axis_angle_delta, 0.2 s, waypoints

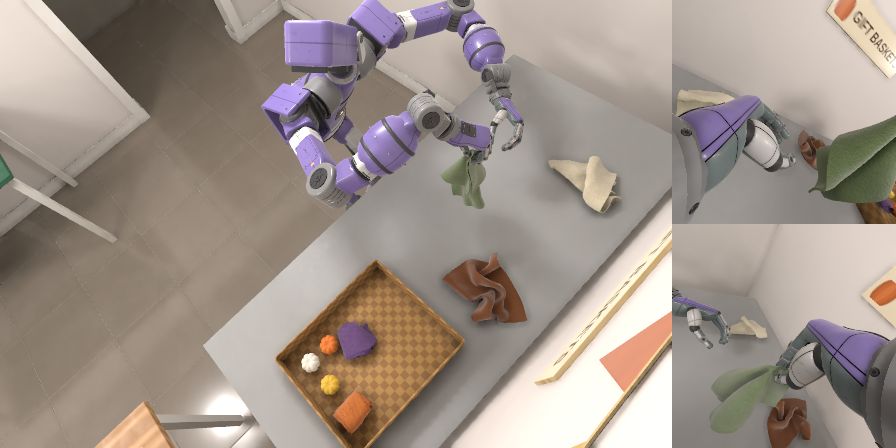R 570 -44 372, 7 5 -100, 84 53 9, 2, tips 15 36 125, 20 54 126, 4 52 127, -13 47 122. L 567 131 203, 8 -92 -38, -100 -9 0, 26, tips 15 -27 125, 21 -67 125, 4 -67 125, -12 -68 122. Base. Camera 817 -632 1311, -40 22 -89, 76 62 -19

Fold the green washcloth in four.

right position: 0.3 0.0 0.8; rotation: 0.00 0.00 -1.00 9.5; gripper: 0.0; thumb: 0.2 2.0 -0.7; index: 0.0 -1.1 -0.5; middle: 0.1 -0.8 -0.4; ring: 0.0 0.0 0.0
left position: 0.5 -0.9 -0.6; rotation: -0.94 -0.34 -0.06 0.5; gripper: 2.6; thumb: 0.0 0.0 0.0; index: 0.0 0.0 0.0; middle: 0.0 -0.1 0.0; ring: 0.0 0.0 0.0
base: 0.0 0.0 0.0
